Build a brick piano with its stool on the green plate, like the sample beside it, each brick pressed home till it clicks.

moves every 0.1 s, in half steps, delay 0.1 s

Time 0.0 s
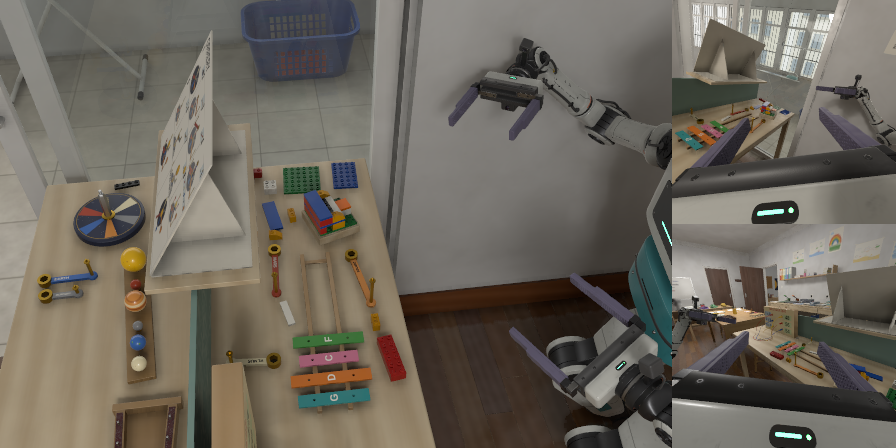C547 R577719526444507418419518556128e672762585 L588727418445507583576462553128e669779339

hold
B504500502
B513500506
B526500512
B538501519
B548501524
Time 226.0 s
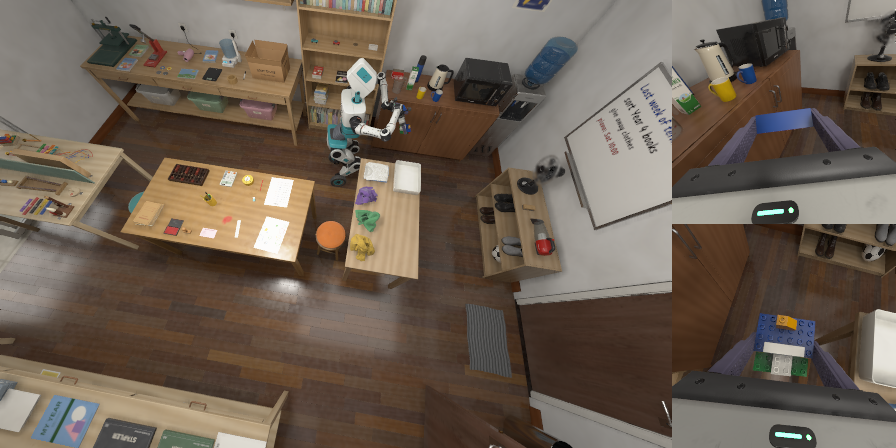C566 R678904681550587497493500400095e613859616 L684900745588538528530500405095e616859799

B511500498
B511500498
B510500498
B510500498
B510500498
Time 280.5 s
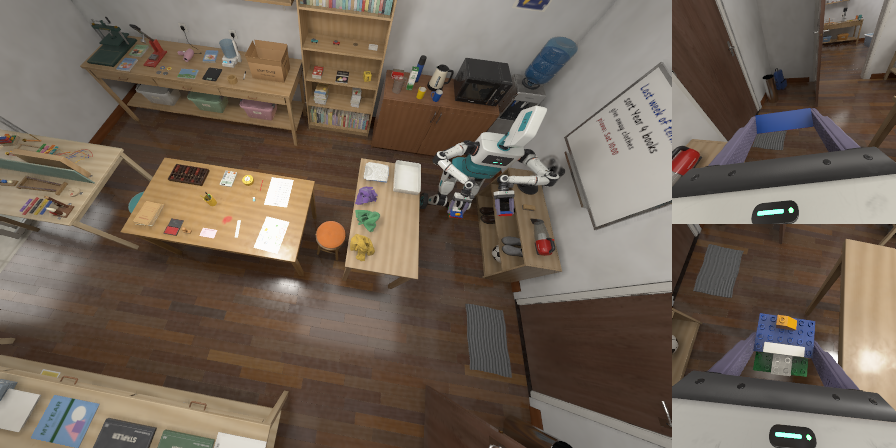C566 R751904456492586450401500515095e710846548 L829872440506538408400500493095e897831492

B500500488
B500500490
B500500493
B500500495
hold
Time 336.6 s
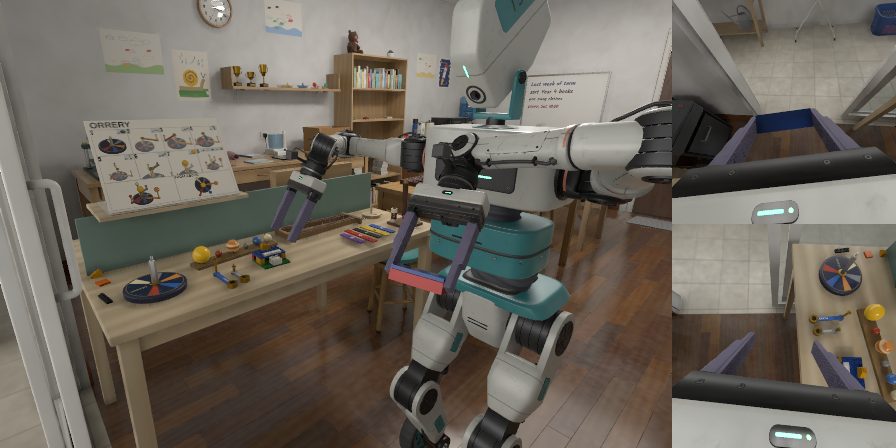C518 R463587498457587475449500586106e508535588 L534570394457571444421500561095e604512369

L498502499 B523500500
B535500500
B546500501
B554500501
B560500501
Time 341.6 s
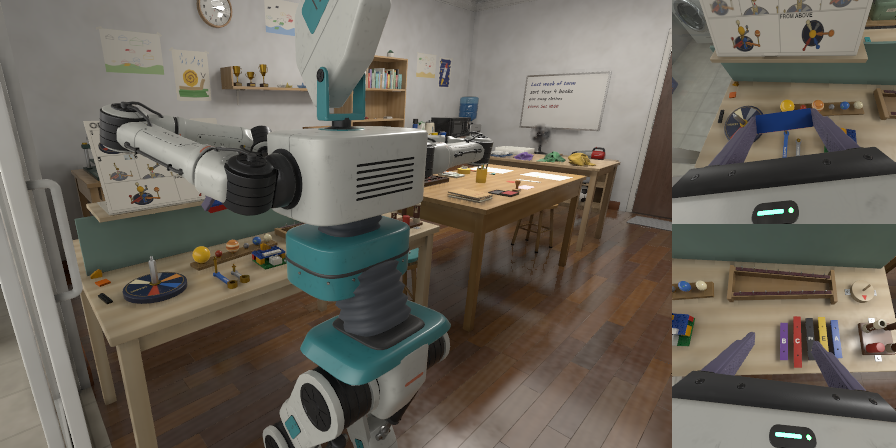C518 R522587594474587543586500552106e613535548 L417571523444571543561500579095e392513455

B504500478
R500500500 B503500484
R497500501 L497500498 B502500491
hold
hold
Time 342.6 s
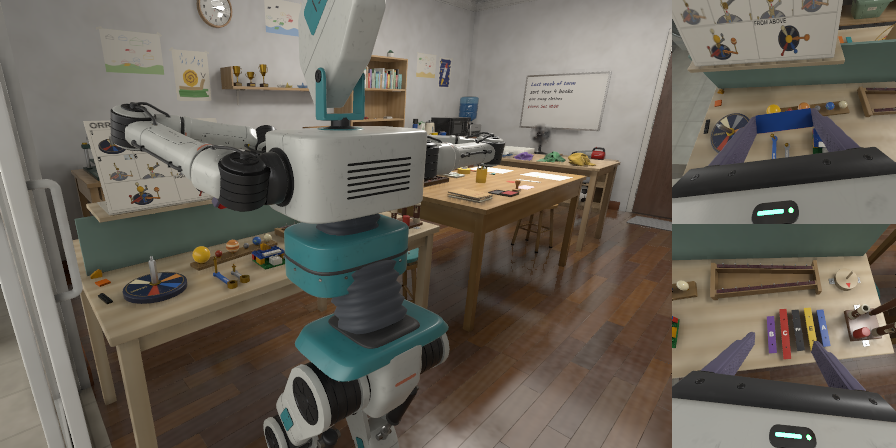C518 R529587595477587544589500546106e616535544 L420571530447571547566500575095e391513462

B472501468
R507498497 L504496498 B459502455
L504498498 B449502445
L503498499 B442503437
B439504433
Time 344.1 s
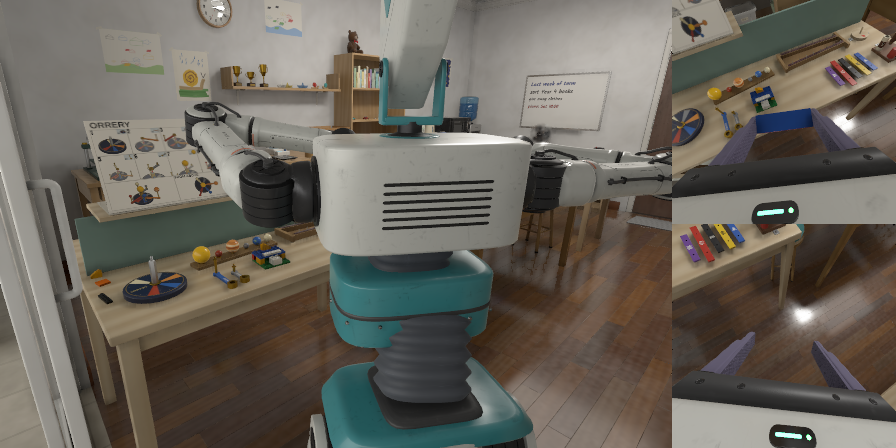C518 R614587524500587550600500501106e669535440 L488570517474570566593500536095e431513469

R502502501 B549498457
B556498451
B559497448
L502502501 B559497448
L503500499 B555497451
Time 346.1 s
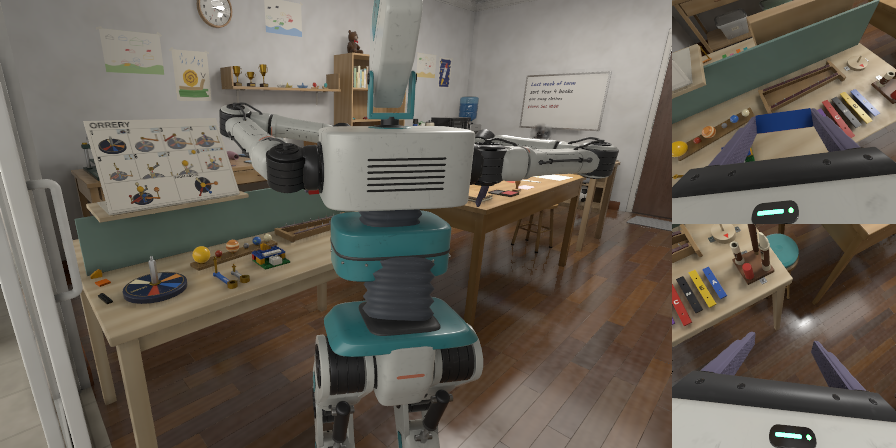C518 R606587588497587550600500507106e666535507 L480570572470571564591500542095e426513521

R497500501 B515501578
B515501577
B515501574
B514501571
B513501565
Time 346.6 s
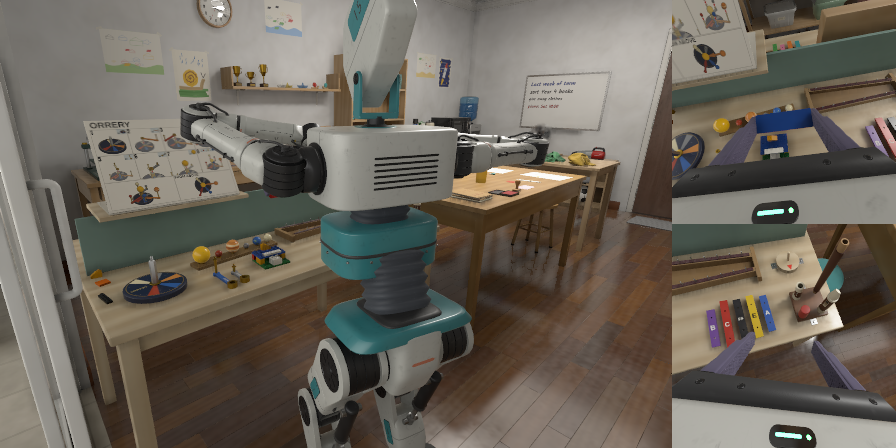C518 R563587611483587546594500535106e644535551 L448571560453571553575500566095e411513495

B512501559
R503500499 L502500501 B510500551
B508500542
B506500532
B505500521
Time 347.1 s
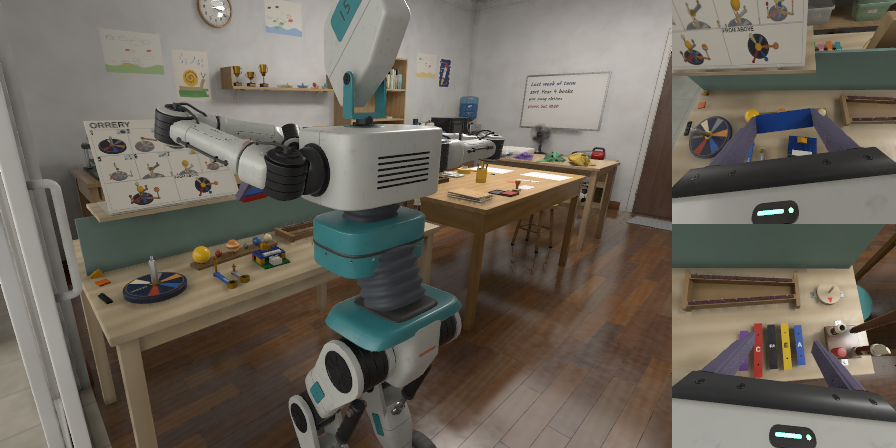C518 R535587619475587543586500551106e625535575 L430571548444571544561500579095e406513477

R503500499 L502500501 B502500511
hold
hold
hold
hold
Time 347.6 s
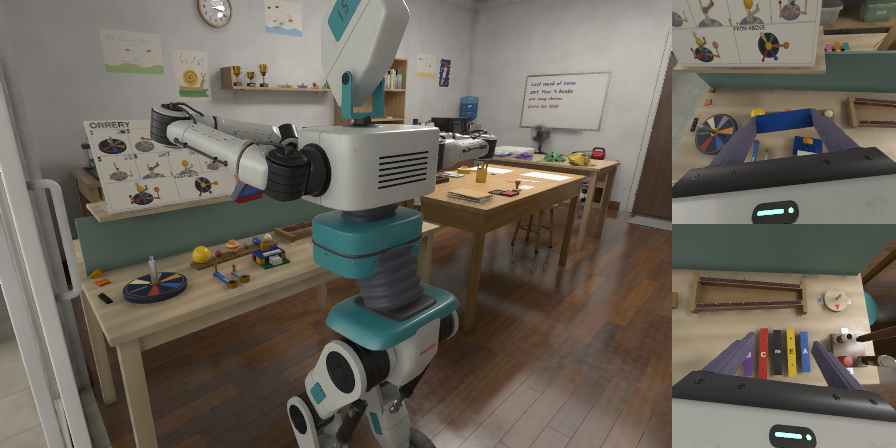C518 R532587620474587542585500553106e623535576 L429571547443571543560500580095e406513476

L520516513497512498500
L543534526493526496500
L563550539492538495500
L576560545490546493500
L582564547488550492500e509530530
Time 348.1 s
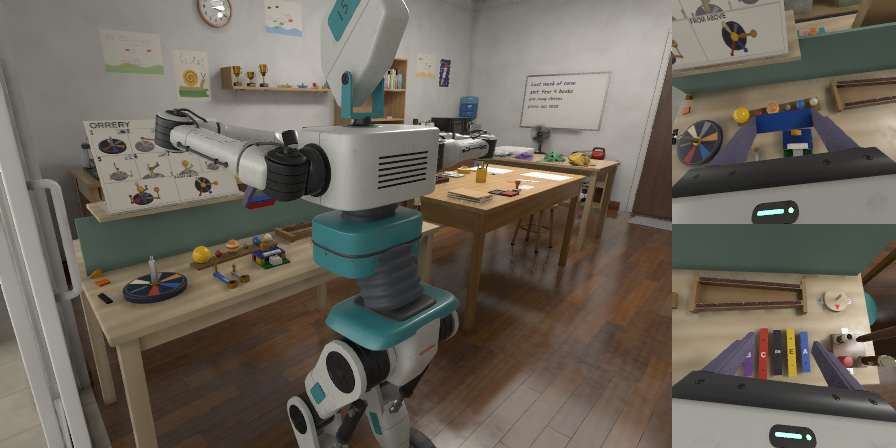C518 R532587620474587542585500553106e623535576 L442581554458575550579502562095e407518481

L583564545487550491500e510526528
L581562544487550491500
L581564544488548492500
L578568542488546492500
L571572537490544493500
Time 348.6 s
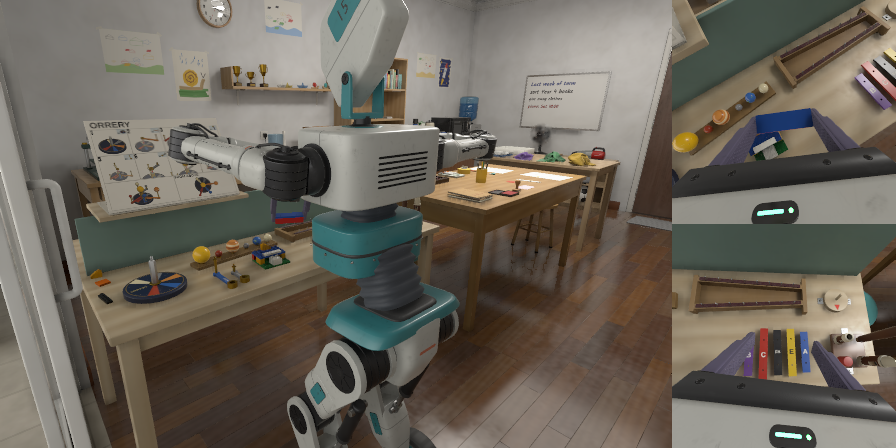C518 R532587620474587542585500553106e623535576 L464599566487584553598502521095e411527490

L561580531491538496500e518538531
L551586524492532497500e523542534
L538582518494522498500e520544525
L523570513496514499500e517542518
L509556504e509534508
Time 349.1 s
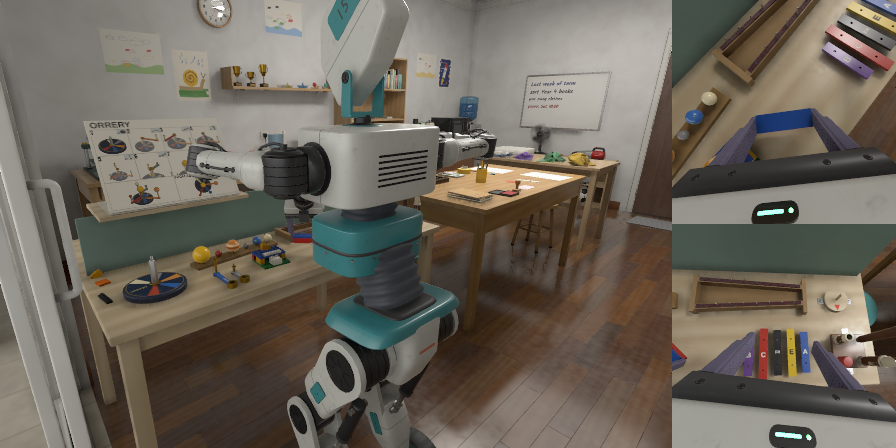C518 R532587620474587542585500553106e623534576 L476618572502588548600500495095e416536497

L502544501500502500500e505526503
L500530500e503514502
L500518500e502508501
L500508500e502504501
Le500502500
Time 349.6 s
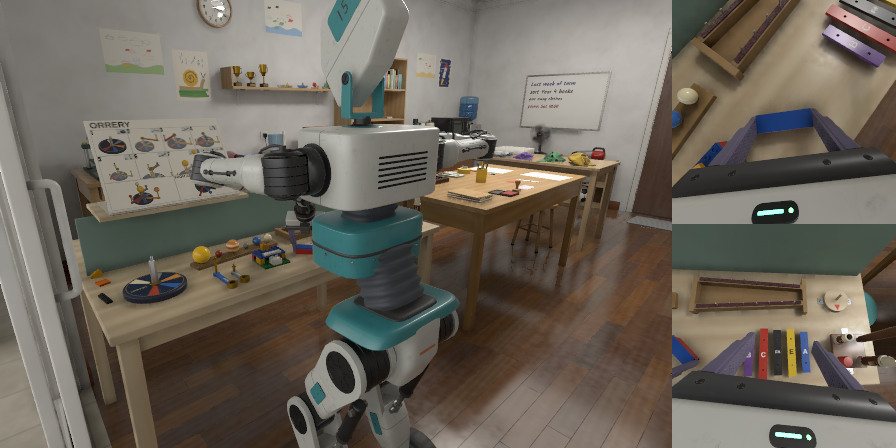C518 R532587620474587542585500553106e623535576 L477627573503588548600500493095e417543499

L498502499
hold
L498502499500500500511
hold
hold
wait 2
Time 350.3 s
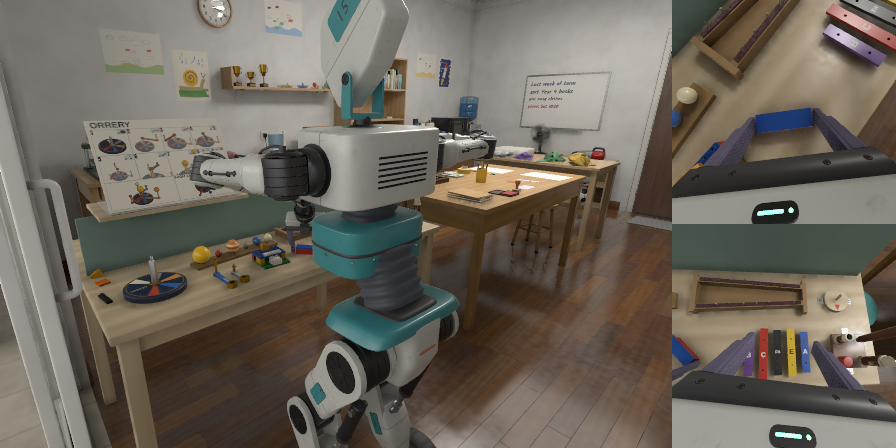C518 R532587620474587542585500553106e623535577 L477628572503588548600500493106e417543499

hold
L500474500
L500452500
L497450498500498500500
L492456497500496500480
L486442493498492499500
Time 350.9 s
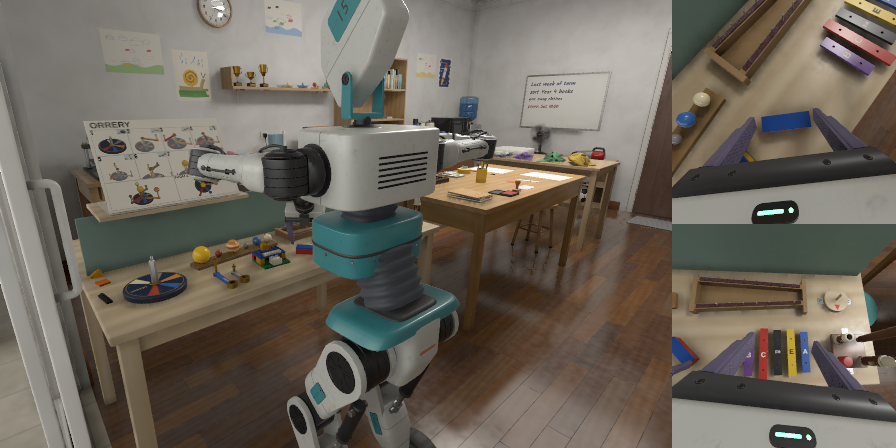C518 R532587620474587542585500553106e623535577 L476618572502588548600500495106e416537497

L477420487497488501500e488446485
Re500498500 L470406480499486502500e485436476
L464404479500482500500e483438467
L455418473498478499500
L444432468498472499500
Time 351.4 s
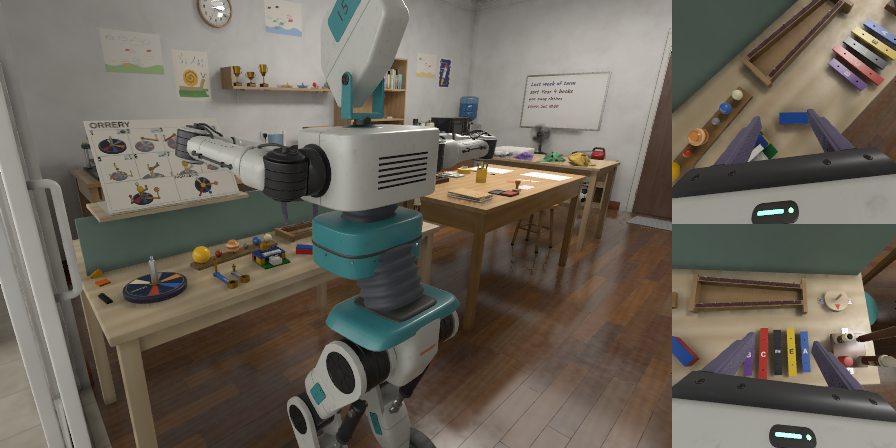C518 R532587620474587542585500553106e623535576 L467594567495588547599500510086e411522490

L428460457498462499500
L413482447498456499500
L406496443497452498500e470488440
L403500441497450498500
L403500441498450499500
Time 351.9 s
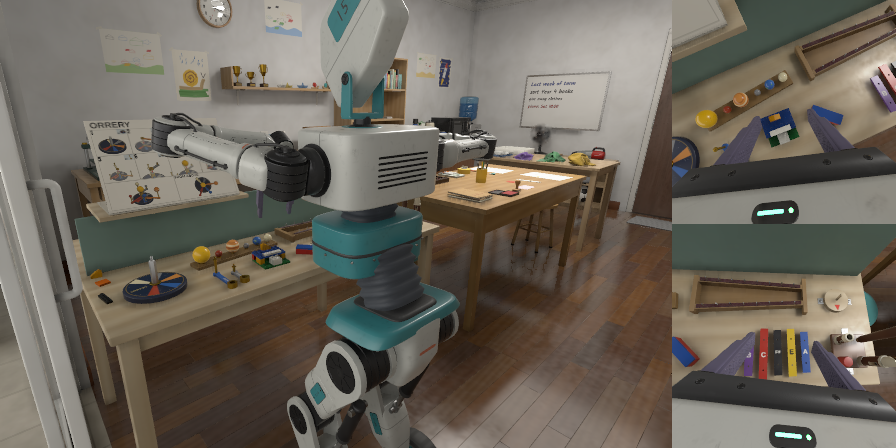C518 R532587620474587542585500553106e623535576 L446588554481589542589498545086e405519478

L404502439498450499500
L402502438498450499500
L405500437497450498500e486500438
L405500437497450498500e489500440
L405500437498450499500e491504441
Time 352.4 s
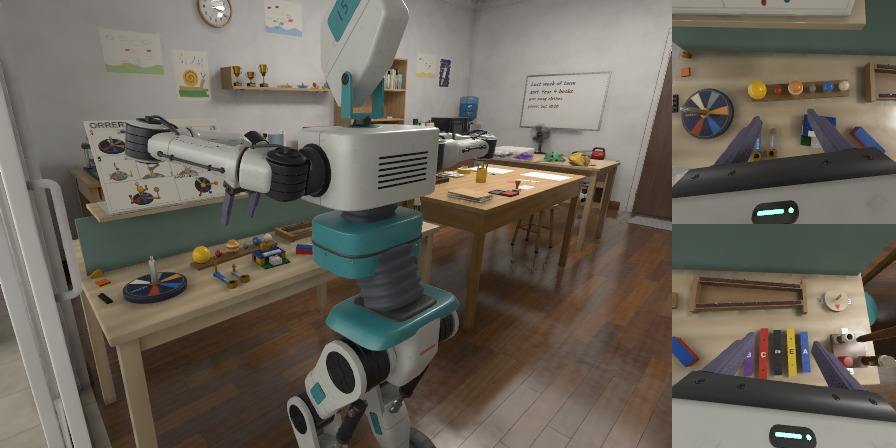C518 R532587620474587542585500553106e623535576 L417588536465590526554497584086e399520456

L406502436498450499500e492508442
L406500438498450499500e495510446
L406500438498452499500e499508454
L408500437497452498500e500506457
L409500435498450499500e501508462
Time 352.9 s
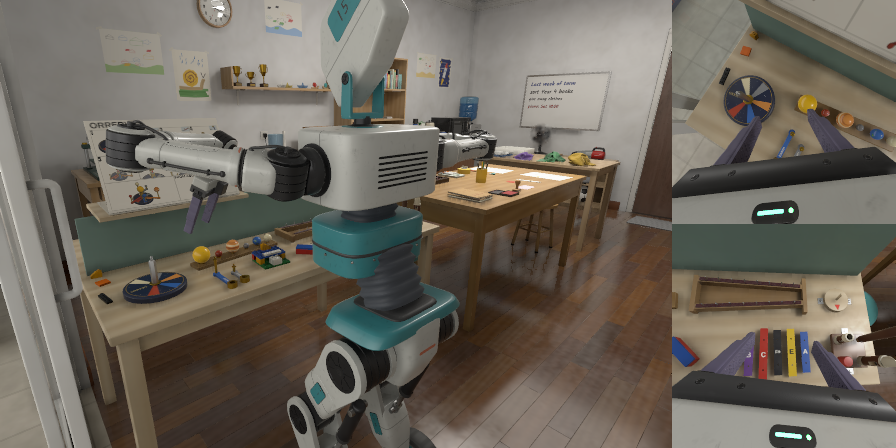C518 R532587620474587542585500553106e623535576 L391588518460591507510498599086e398522442

L409500435498450499500e501508465
L409500438498450499500e502504475
L409500438498450499500
L410500436498450499500
L414504438498452499500
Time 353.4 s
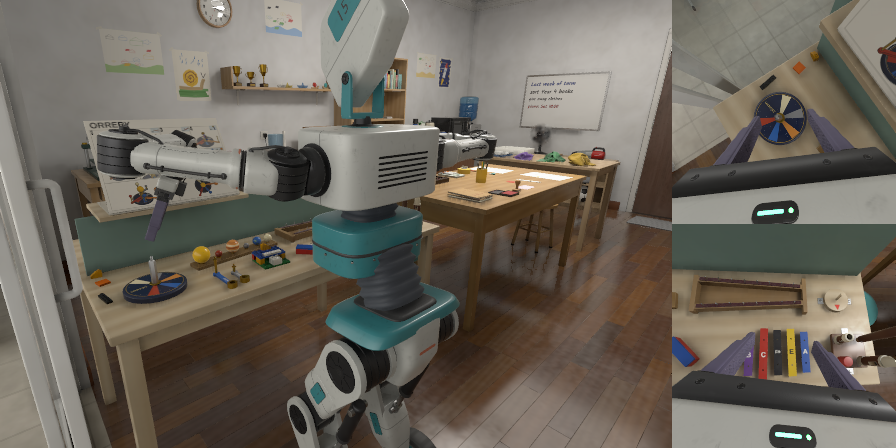C518 R532587620474587542585500553106e623535576 L366589501464592486463499593086e398524435

L419518445498456499500
L428534450498460499500
L441558459500466500500
L450578467502472501500
L457586471502478501500
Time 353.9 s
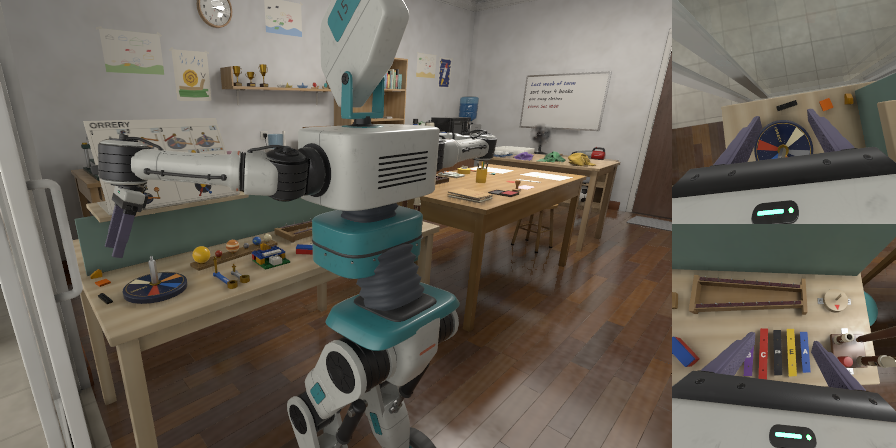C518 R532587620474587542585500553106e623535576 L347601488473593474432501573086e397529437

L463582476500480500500e496524524
L473562482500484500500
L482540491501492503500
L492518495
hold
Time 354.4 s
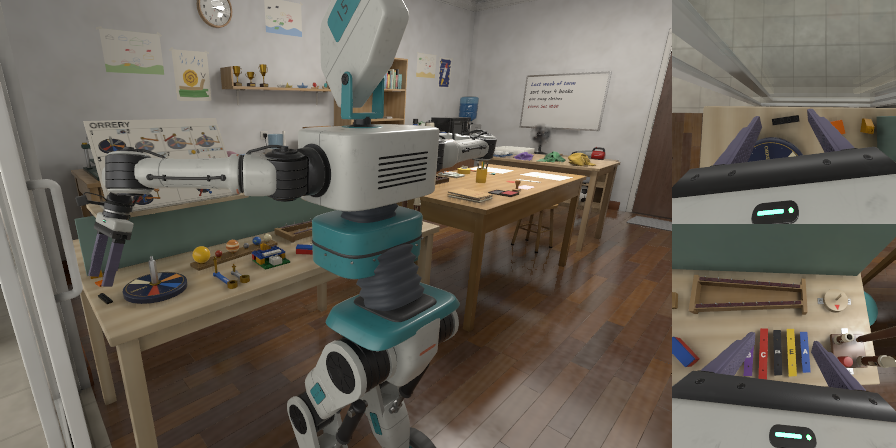C518 R532587620474587542585500553106e623535576 L341615483476593471424500565086e396534442

L500500500500500500500
hold
hold
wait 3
L500516500
L498534499502498501500
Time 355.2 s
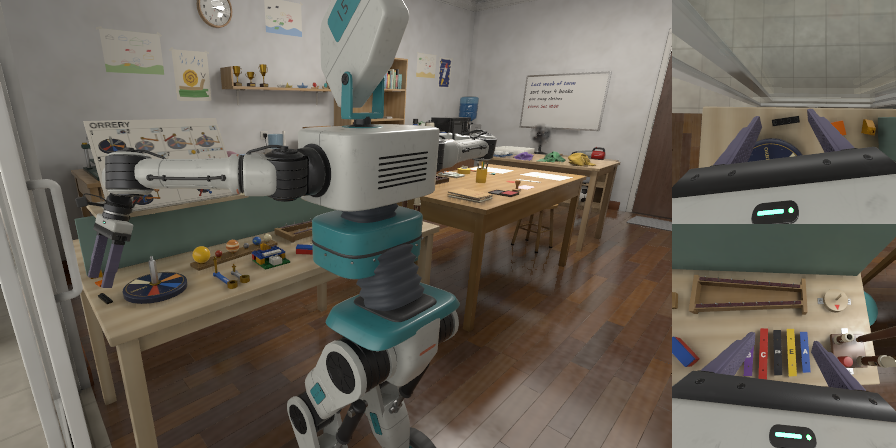C518 R532587620474587542585500553106e623535577 L341617483476593471424500565086e396535442

L497548498
L498552499
L500538500
L500520500
hold
